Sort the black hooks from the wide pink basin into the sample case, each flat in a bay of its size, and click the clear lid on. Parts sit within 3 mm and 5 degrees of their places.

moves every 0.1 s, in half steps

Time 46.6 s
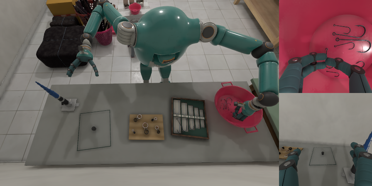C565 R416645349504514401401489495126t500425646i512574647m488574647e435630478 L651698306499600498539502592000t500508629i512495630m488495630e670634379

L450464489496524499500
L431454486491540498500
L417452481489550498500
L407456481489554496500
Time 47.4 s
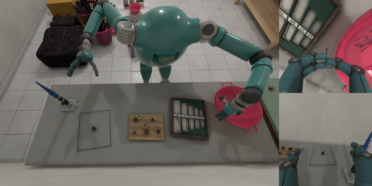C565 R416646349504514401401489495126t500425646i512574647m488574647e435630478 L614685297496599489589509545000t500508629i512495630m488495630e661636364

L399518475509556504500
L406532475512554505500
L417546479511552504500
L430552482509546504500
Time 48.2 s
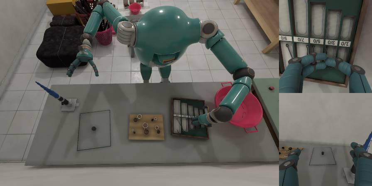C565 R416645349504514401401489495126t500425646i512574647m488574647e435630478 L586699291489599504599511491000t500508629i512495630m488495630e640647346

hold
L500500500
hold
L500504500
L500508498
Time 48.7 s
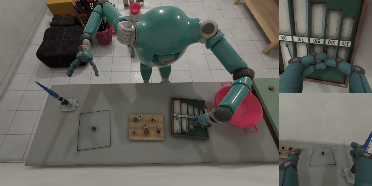C565 R416645349504514401401489495126t500425646i512574647m488574647e435630478 L586699291489599504599511492000t500508629i512495630m488495630e640647346

L500512498
L500510500
hold
L500502500
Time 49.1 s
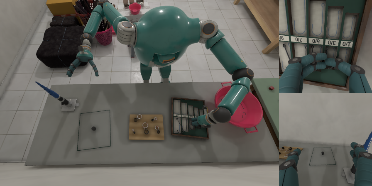C565 R416645349504514401401489495126t500425646i512574647m488574647e435630478 L586701290489599504599511492000t500508629i512495630m488495630e639648346

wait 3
Lt500499500i500501500m500501500
Lt500501500i500499500m500499500
Lt500502500i500498500m500497500
Lt500504500i500496500m500496500
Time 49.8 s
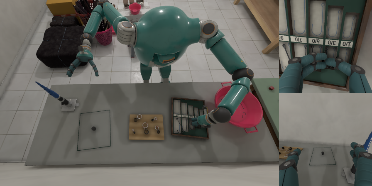C565 R416645349504514401401489495126t500425646i512574647m488574647e435630478 L586701290489599504599511492000t500509629i512495630m488494630e639648346

Lt500503500i500495500m500495500
hold
hold
L500498500
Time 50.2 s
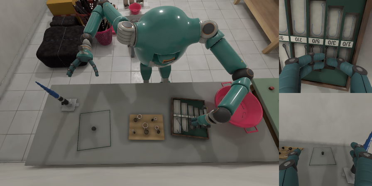C565 R416645349504514401401489495126t500425646i512574647m488574647e435630478 L586701290489599504599511492005t500512629i512490630m488490630e639648346

L505484503
L514468505i500499500
L534454512498496499500
L553446522495492497500
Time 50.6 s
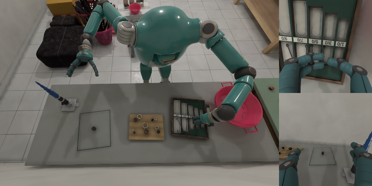C565 R416646349504514401401489495126t500425646i512574647m488574647e435630478 L589695292490599503599510493005t500512629i512489630m488490630e643645347

L569448529493492496500e560462543
L578458533493492496500
L585474535493492498500
L589490536495492495500
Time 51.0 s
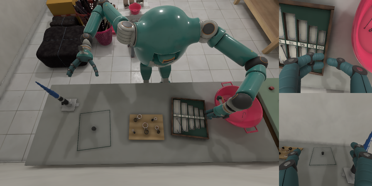C565 R416646349504514401401489495126t500425646i512574647m488574647e435630478 L606686299492600496600507499005t500512629i512489630m488490630e657638359

L589498536497492495500
L589504536499492496500
L588512534501492498500
L588518532503492497500
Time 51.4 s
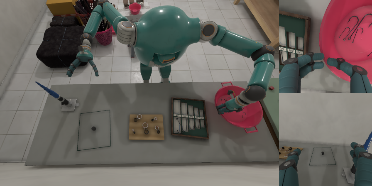C565 R416645349504514401401489495126t500425646i512574647m488574647e435630478 L626687306496600495600504505005t500512629i512489630m488490630e667633374

L586526533505492497500
L586532533506490499500
L582534532506492499500e517476543
L575532529504494499500
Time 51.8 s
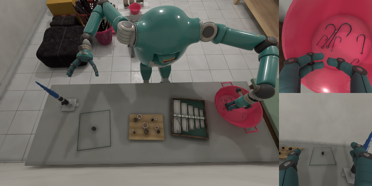C565 R416645349504514401401489495126t500425646i512574647m488574647e435630478 L645693314497600498599503511005t500512629i512489630m488490630e672628385

L557528521502494500500
L536522514
L518510506
hold
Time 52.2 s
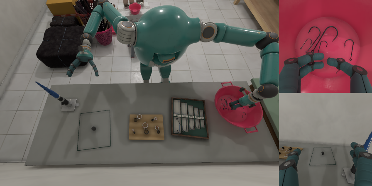C565 R416645349504514401401489495126t500425646i512574647m488574647e435630478 L654698317497600499599503514005t500512629i512489630m488490630e673627389

L500500500
hold
hold
L498510507
L496520511
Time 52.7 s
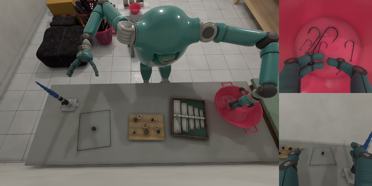C565 R416646349504514401401489495126t500425646i512574647m488574647e435630478 L654699318498600499599502514005t500512629i512489630m488490630e673627390

L499530513
L499534513
L498526509
L500516502
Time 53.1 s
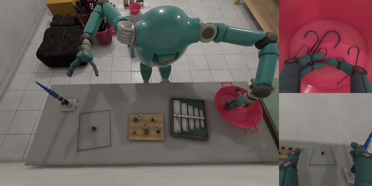C565 R416645349504514401401489495126t500425646i512574647m488574647e435630478 L653705320498600499599502514005t500512629i512489630m488490630e674628391

L508508500
L516504498
L522502499t500501501
L522500499i500500501m500499501
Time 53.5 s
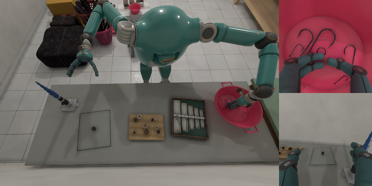C565 R416646349504514401401489495126t500425646i512574647m488574647e435630478 L657706320498600499599502514005t500511629i512489630m488490630e674628391

L510490498500502500500
L498476499500506500500t500502502
L489470496500516500500t500501501
L484474494500526500500
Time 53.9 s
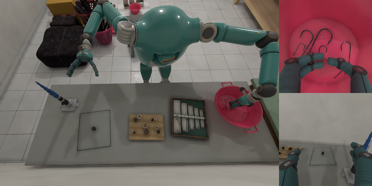C565 R416645349504514401401489495126t500425646i512574647m488574647e435630478 L656701319498600499600502505007t500513630i512489631m488489631e674627391

L481480490500532500500
L479484491500532500500
L480490493500524500500
L484494494500516500500
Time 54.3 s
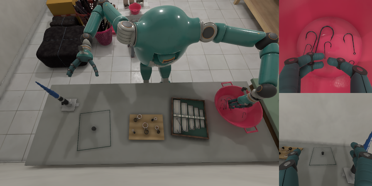C565 R416645349504514401401489495126t500425646i512574647m488574647e435630478 L652698317498600500599502485007t500513630i512489631m488489631e673627389

L491498496500508500500
hold
hold
hold
L501512506500494500500
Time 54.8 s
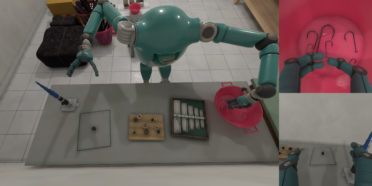C565 R416645349504514401401489495126t500425646i512574647m488574647e435630478 L651698317498600500599502483007t500513630i512489631m488489631e673628388

L503526514500486500500
L501534514500482500500
L500534510500484500500
L499528506
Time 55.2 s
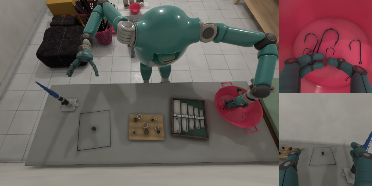C565 R416645349504514401401489495126t500425646i512574647m488574647e435630478 L651705320498600500600502494007t500513630i512489631m488489631e674629390

L500516502500498500500
L500508500
Lt500499500
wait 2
Lt500496501i500505500m500505500
L500508500
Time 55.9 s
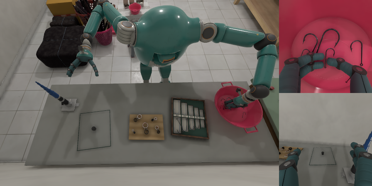C565 R416646349504514401401489495126t500425646i512574647m488574647e435630478 L652705320498600499600502495004t500511629i512490630m488490631e674630390

Lt500496500m500505500
Lt500497500i500504500m500504500
Lt500501500i500501500m500501500
Lt500499499i500502499m500502499
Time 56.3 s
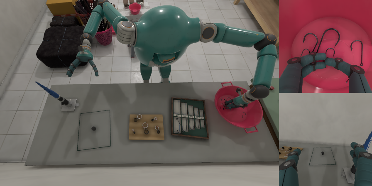C565 R416646349504514401401489495126t500425646i512574647m488574647e435630478 L651706320498600499600502495000t500508629i512494630m488494630e674630390

L500502500m500501499
L500492502t500498499m500501499
L500478500
L500464500
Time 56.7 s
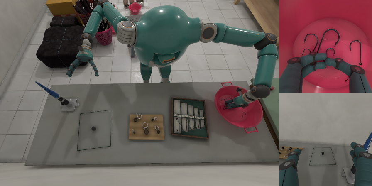C565 R416645349504514401401489495126t500425646i512574647m488574647e435630478 L651703320498600499600502495000t500508629i512494630m488494630e674629390

L500468500
L500484500t500498499
Lm500502500
hold
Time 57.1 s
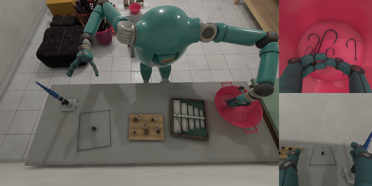C565 R416645349504514401401489495126t500425646i512574647m488574647e435630478 L651699320498600499600502495000t500507628i512494630m488494630e674627391

hold
L487490497500494500500
L474480496500484500500
L462474495500460498500
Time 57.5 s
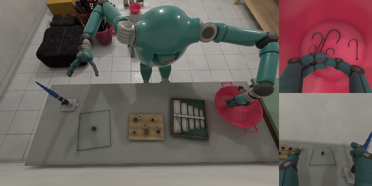C565 R416645349504514401401489495126t500425646i512574647m488574647e435630478 L649698319498600499600502498000t500508629i512494630m488495630e673627390

L453470493497434497500e496492484
L447470492495418495500
L445468493493412496500
L444468491491412498500
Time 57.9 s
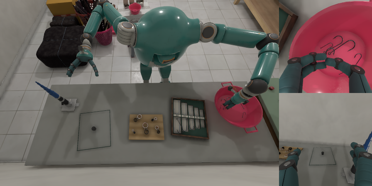C565 R416645349504514401401489495126t500425646i512574647m488574647e435630478 L638690318502600495584500554000t500508629i512494630m488495630e672626386

L442472491490412500500
L440478492490410502500
L438484492491410504500
L436492491493410506500
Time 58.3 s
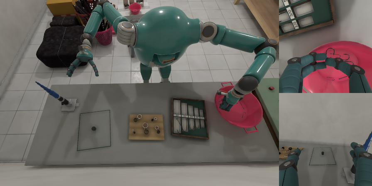C565 R416645349504514401401489495126t500425646i512574647m488574647e435630478 L624685316506599491532507594000t500508629i512494630m488495630e669630378

L436496489493410506500
L436500489495410505500
L436502491498410507500e465526447
L436504489499410506500e458522444
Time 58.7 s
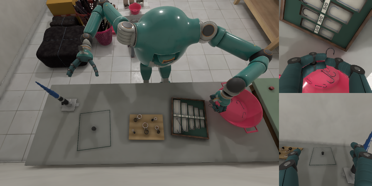C565 R416645349504514401401489495126t500425646i512574647m488574647e435630478 L610685313508599492466510593000t500508629i512494630m488495630e662636366

L438508488499412504500e453518443
L440518490500412502500e457508449
L446526490500410502500e459512456
L459538493498414500500e466528471
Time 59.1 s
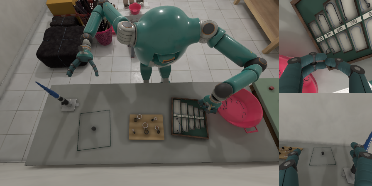C565 R416645349504514401401489495126t500425646i512574647m488574647e435630478 L598688311509600497419509559000t500508629i512494630m488495630e652640355

L474550496498422499500e473534482
L485546497498446499500
L492536500498472499500
L496522501
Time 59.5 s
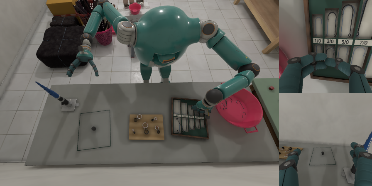C565 R416646349504514401401489495126t500425646i512574647m488574647e435630478 L593698311511599501401511512000t500508629i512494630m488495630e648646352

hold
hold
hold
L502504500
L502508500i500501500m500502498
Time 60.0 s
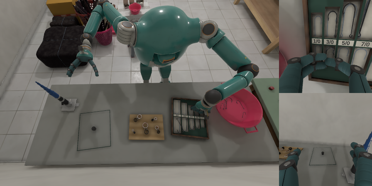C565 R416646349504514401401489495126t500425646i512574647m488574647e435630478 L593699311511599500401511512000t500508629i512494630m488495630e648647352

L502512501
L500512502
hold
hold
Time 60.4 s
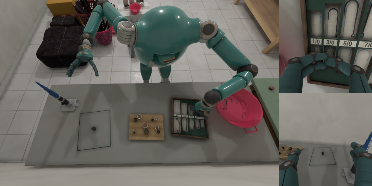C565 R416645349504514401401489495126t500425646i512574647m488574647e435630478 L593701311511599500401511512000t500508629i512494630m488495630e648648353

hold
Lt500499500m500501500
Lt500500501i500501500m500501500
Lt500502500i500498500m500498500
Lt500503500i500496500m500497500
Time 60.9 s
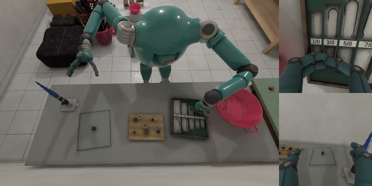C565 R416645349504514401401489495126t500425646i512574647m488574647e435630478 L593701311511599500401511512000t500508629i512494630m488495630e648648353

Lt500504500m500496500
Li500496500m500496500
hold
hold
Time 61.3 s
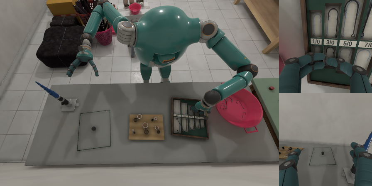C565 R416645349504514401401489495126t500425646i512574647m488574647e435630478 L593701311511599500401511512005t500512629i512490630m488490630e648647353

L502492500
L504476501500498500500
L511452504498496500500
L525432508499494502500
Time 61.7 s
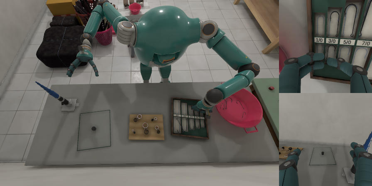C565 R416646349504514401401489495126t500425646i512574647m488574647e435630478 L594696311511599500401511510005t500512629i512489630m488490630e650645353

L549434515499490502500
L574458524497490505500
L591480530497490505500
L596492531499490502500e563460584
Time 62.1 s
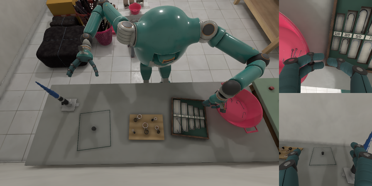C565 R416646349504514401401489495126t500425646i512574647m488574647e435630478 L609686316508600498400508503005t500512629i512489630m488490630e661637365

L596502531500488502500
L595510529501488504500
L593518529501490504500
L591528530501490504500
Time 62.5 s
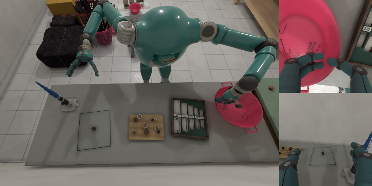C565 R416645349504514401401489495126t500425646i512574647m488574647e435630478 L630688322505600499400505494005t500512629i512489630m488490630e671628383

L589536528503490505500
L586538525503490503500
L571534522501492504500
L549528517500494502500
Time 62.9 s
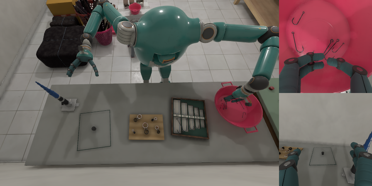C565 R416645349504514401401489495126t500425646i512574647m488574647e435630478 L648695328502600501401502487005t500512629i512489630m488490630e674621395

L529518509
hold
hold
hold
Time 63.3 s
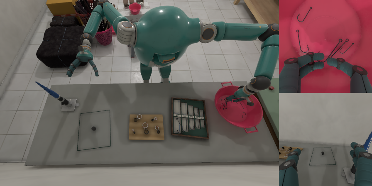C565 R416646349504514401401489495126t500425646i512574647m488574647e435630478 L652698329502600501401502486005t500512629i512489630m488490630e675620397

hold
L501510494500496500500
L503522487500492500500
L505530485500492500500
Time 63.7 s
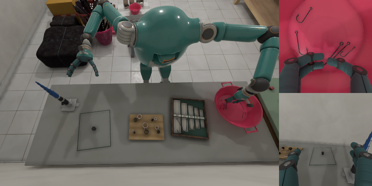C565 R416646349504514401401489495126t500425646i512574647m488574647e435630478 L652701327502600501402502483005t500512629i512489630m488490630e675622396

L505532486500492500500
L502526493
L501516498
L508508498
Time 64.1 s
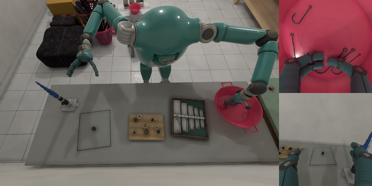C565 R416645349504514401401489495126t500425646i512574647m488574647e435630478 L653705326502600501402502480005t500512629i512489630m488490630e674626394

L516502496
L521502495500498500500m500499501
L519500493500500500500t500501501
L510488498500506500500
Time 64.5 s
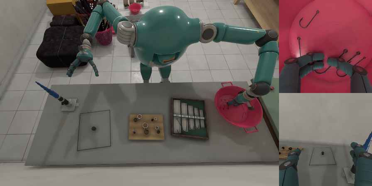C565 R416646349504514401401489495126t500425646i512574647m488574647e435630478 L657705325502600501402502480006t500512629i512489630m488489630e674627394

L499474502500514500500
L494470510500534500500
L491474514500552500500
L490480517500560500500
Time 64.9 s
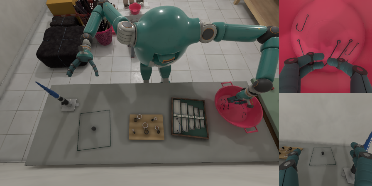C565 R416645349504514401401489495126t500425646i512574647m488574647e435630478 L655699327502600500400502509006t500512630i512489630m488489631e675622396

L490484517500558500500
L490490517500548500500
L491496514500534500500
L494500510500518502500
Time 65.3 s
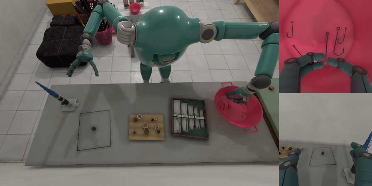C565 R416646349504514401401489495126t500425646i512574647m488574647e435630478 L653698330502600500409502541006t500512630i512489630m488489631e675618399

hold
L500500500
hold
L500502498
L498512492
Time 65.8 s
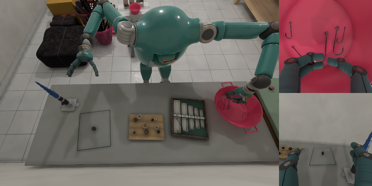C565 R416645349504514401401489495126t500425646i512574647m488574647e435630478 L653698330502600500409502541006t500512630i512489630m488489631e675618399

L497524488
L497532488500498500500e501522485
L496534491e498516484
L497526495e500516492
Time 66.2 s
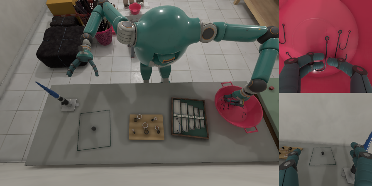C565 R416646349504515401401489495126t500425646i512574647m488574647e435630478 L652705328501600500409501541006t500512630i512489630m488489631e675623396

L500518498e502514500
Le500504500
L500506500
Lt500500501
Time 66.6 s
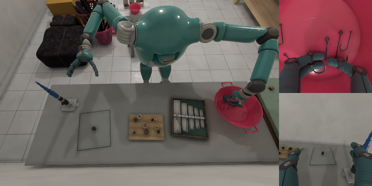C565 R416646349504514401401489495126t500425646i512574647m488574647e435630478 L653706328502600500409502540006t500512629i512489630m488489630e675624395

L500506500500498500500i500500501
hold
hold
Lt500497501i500503501m500504501
Lt500496501i500504501
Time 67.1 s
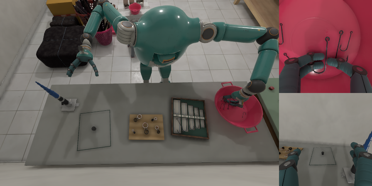C565 R416646349504514401401489495126t500425646i512574647m488574647e435630478 L653705328502600499408502540004t500511629i512490630m488490630e675624395

Li500505500m500505500
Lt500496500i500504500m500504500
Lt500500499i500501500m500501500
Lt500498499i500502499m500502499
Lt500498498
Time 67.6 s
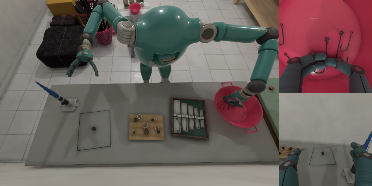C565 R416646349504514401401489495126t500425646i512574647m488574647e435630478 L653706328502600499408502540000t500508629i512494630m488494630e675624395

L499496502
L499486502
L500470500
L500464500
